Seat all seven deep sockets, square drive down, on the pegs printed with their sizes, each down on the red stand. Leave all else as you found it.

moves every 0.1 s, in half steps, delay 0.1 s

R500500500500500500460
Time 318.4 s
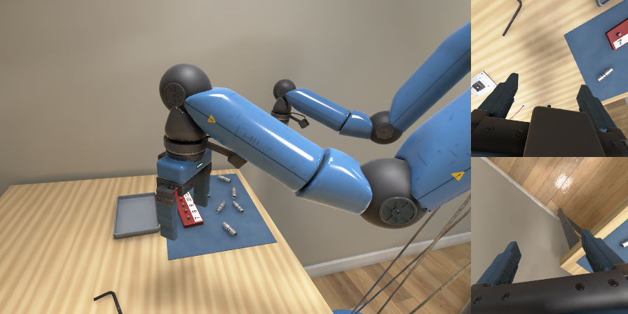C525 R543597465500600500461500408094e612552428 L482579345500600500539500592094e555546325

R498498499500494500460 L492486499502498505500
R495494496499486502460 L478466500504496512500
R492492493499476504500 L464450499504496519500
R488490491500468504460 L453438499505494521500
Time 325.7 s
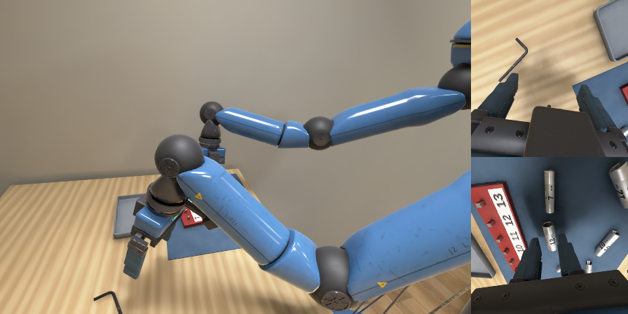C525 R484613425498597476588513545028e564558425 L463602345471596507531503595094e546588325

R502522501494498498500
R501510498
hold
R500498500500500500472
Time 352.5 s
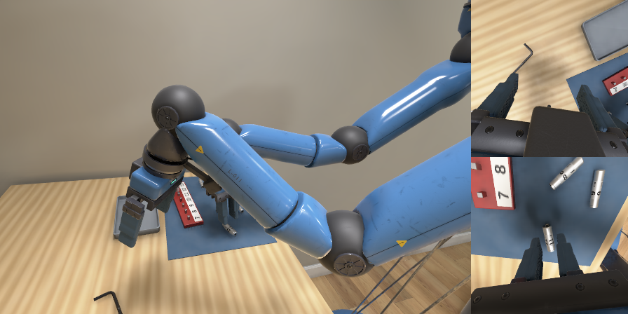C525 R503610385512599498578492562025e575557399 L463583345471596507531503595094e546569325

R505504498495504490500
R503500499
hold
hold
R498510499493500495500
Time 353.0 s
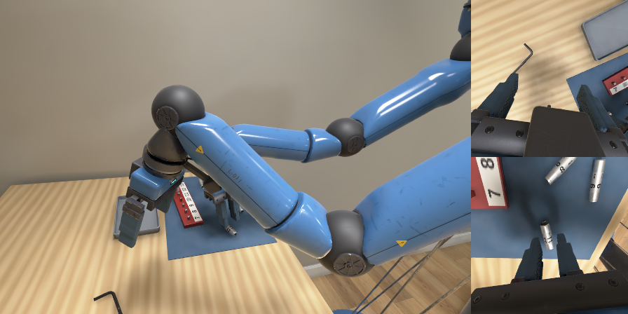C525 R503611384519598494579488560025e571552400 L463583345471596507531503595094e546569325

R498520499488500491500
R500526500488500491500
R502526501491500495500
R502516501
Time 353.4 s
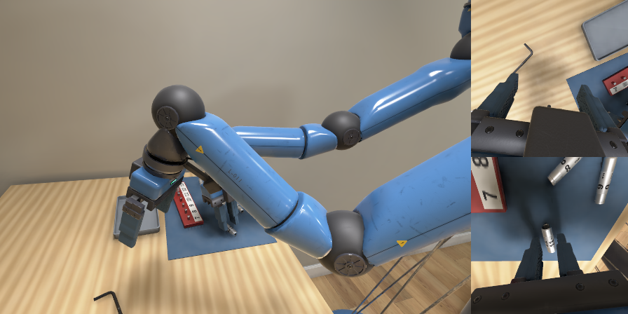C525 R503615384524596488578488561025e568548401 L463583345471596507531503595094e546569325

hold
hold
R500500500500500500475
hold
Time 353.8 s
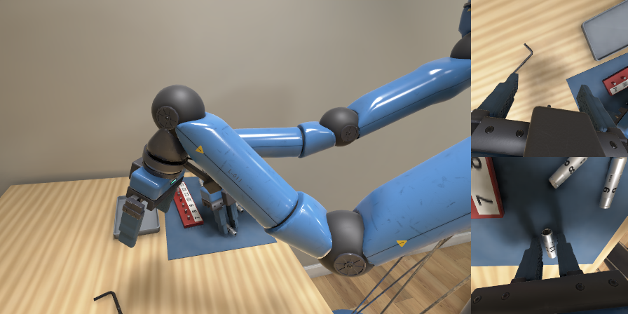C525 R503617384525596487578488561025e567546402 L463583345471596507531503595094e546569325

hold
hold
hold
hold
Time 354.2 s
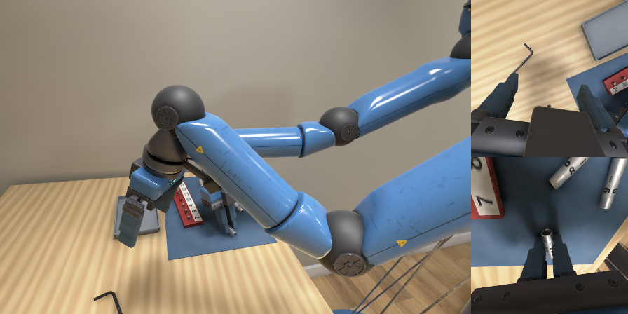C525 R503617384525596486578488561015e567546402 L463583345471596507531503595094e546569325

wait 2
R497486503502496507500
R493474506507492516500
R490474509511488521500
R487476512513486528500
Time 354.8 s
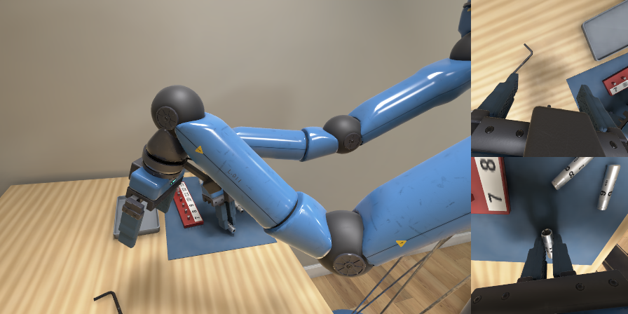C525 R502614385517598491576492564015e570551401 L463584345471596507531503595094e546569325

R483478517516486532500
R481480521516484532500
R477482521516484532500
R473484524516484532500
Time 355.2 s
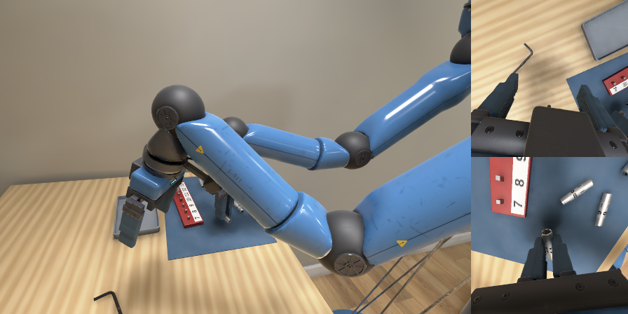C525 R498609389494600502569502572015e579561401 L463583345471596507531503595094e546569325

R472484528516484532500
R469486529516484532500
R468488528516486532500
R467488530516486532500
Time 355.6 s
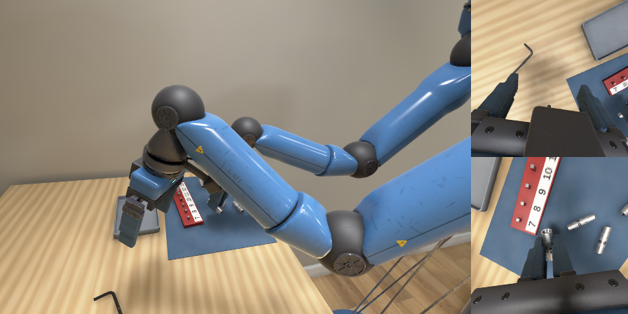C525 R492606395470595512558509581015e585567401 L463583345471596507531503595094e546569325

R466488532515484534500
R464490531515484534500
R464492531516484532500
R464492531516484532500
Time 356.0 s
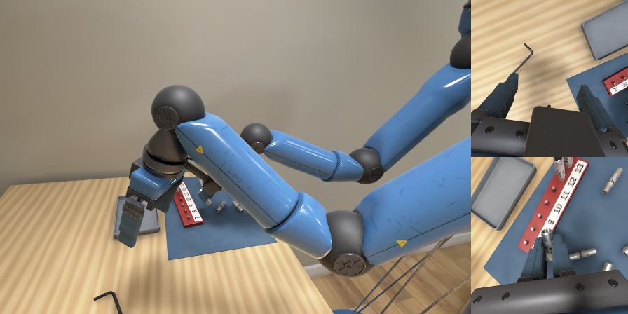C525 R484604402446583517546512588015e592573403 L463583345471596507531503595094e546569325

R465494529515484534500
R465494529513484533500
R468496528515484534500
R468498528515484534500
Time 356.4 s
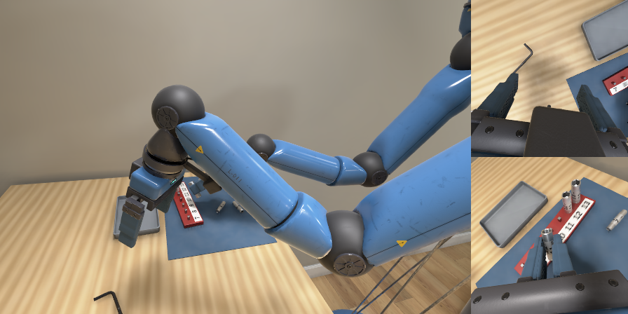C525 R476602408426565517532511594015e597576406 L463583345471596507531503595094e546569325

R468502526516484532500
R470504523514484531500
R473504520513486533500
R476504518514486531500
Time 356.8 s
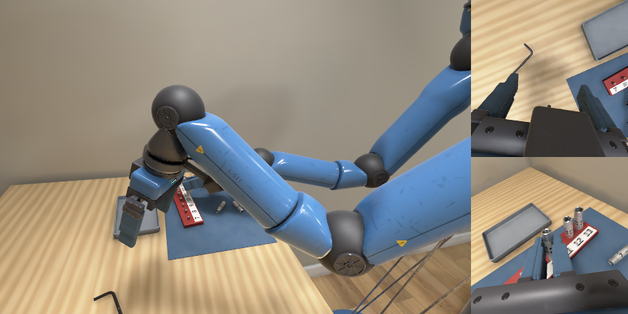C525 R469603414411543514518506598015e601579409 L463583345471596507531503595094e546569325

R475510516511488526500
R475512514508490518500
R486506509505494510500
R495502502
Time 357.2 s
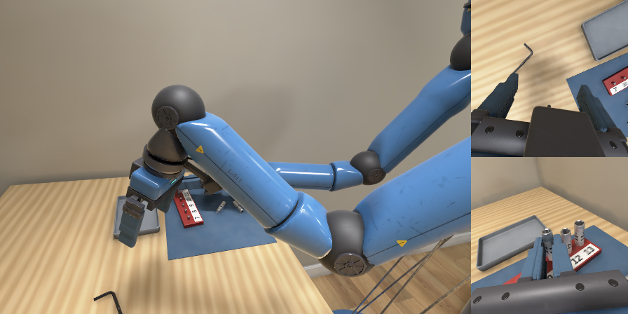C525 R464605417404526509509500600015e600578411 L463583345471596507531503595094e546569325

hold
hold
hold
hold
R509494504494504498500
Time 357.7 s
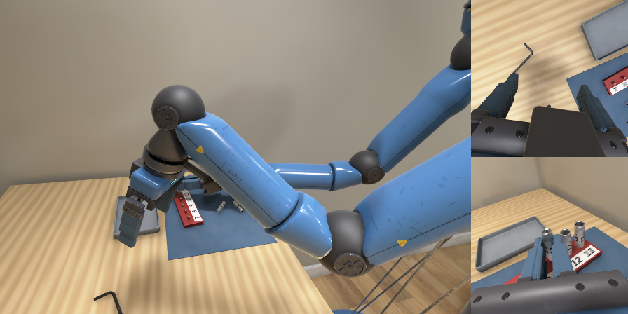C525 R463605417404526509509500600015e599578412 L463583345471596507531503595094e546569325

R517488507487508495500
R524488511479514492500
R527490519475518488500
R531494525473520485500
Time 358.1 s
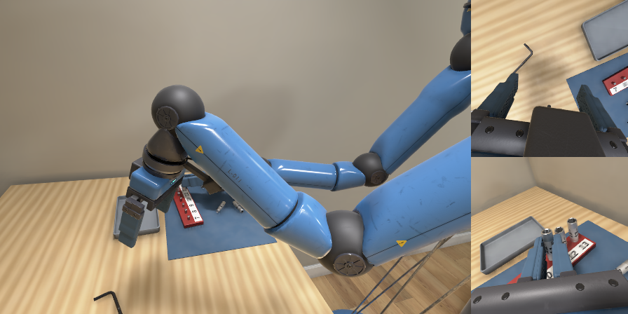C525 R467603419406532513517511598015e602579411 L463583345471596507531503595094e546569325

R533496530474520484500
R532500534474522484500
R533502536476522484500
R532504538476522484500
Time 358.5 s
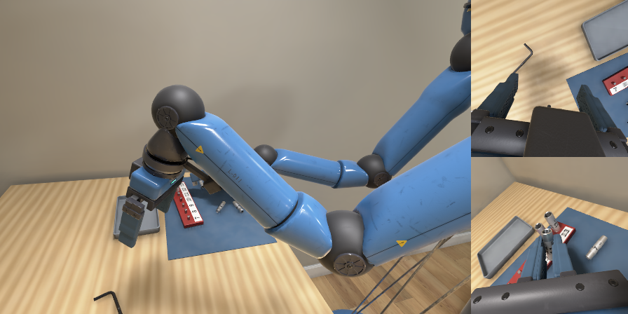C525 R474603426413546519534527590015e605581412 L463583345471596507531503595094e546569325

R532506538477522482500
R530508538477524482500
R529510537477524482500
R529512535479522481500
